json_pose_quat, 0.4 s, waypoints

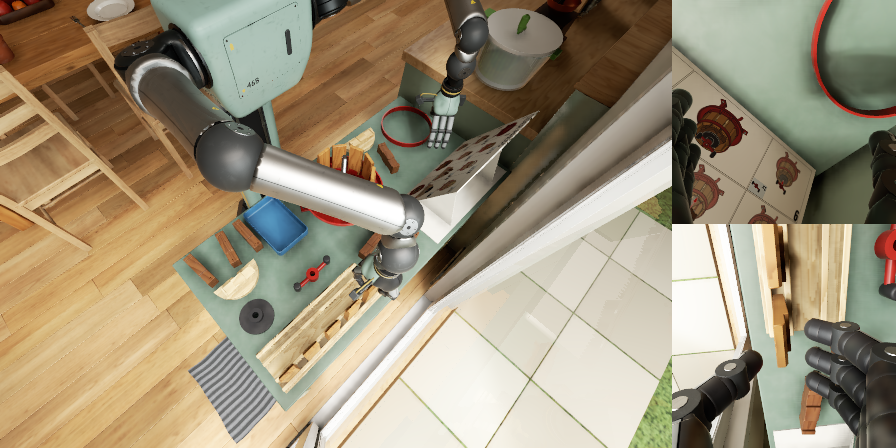R 646 -133 157, -6 0 -100, -100 1 6, 32, tips 0 -26 145, 23 24 146, 0 24 146, -23 24 147. L 425 422 135, 0 1 -100, -67 74 0, 126, tips 0 76 145, 23 -74 147, 0 -74 147, -23 -74 147. Base. Camera 722 -365 912, -31 33 -89, 70 71 2
{"right": {"position": [0.646, -0.133, 0.157], "rotation": [0.022, 0.704, -0.709, -0.021], "gripper": 0.032, "thumb": [0.000, -0.026, 0.145], "index": [0.023, 0.024, 0.146], "middle": [0.000, 0.024, 0.146], "ring": [-0.023, 0.024, 0.147]}, "left": {"position": [0.425, 0.422, 0.135], "rotation": [0.003, -0.357, 0.934, 0.002], "gripper": 0.126, "thumb": [0.000, 0.076, 0.145], "index": [0.023, -0.074, 0.147], "middle": [0.000, -0.074, 0.147], "ring": [-0.023, -0.074, 0.147]}, "base": [0.000, 0.000, 0.000]}

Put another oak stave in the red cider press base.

{"right": {"position": [0.647, -0.131, 0.126], "gripper": 0.022, "thumb": [0.000, -0.018, 0.145], "index": [0.023, 0.018, 0.146], "middle": [0.000, 0.019, 0.146], "ring": [-0.023, 0.018, 0.147]}}
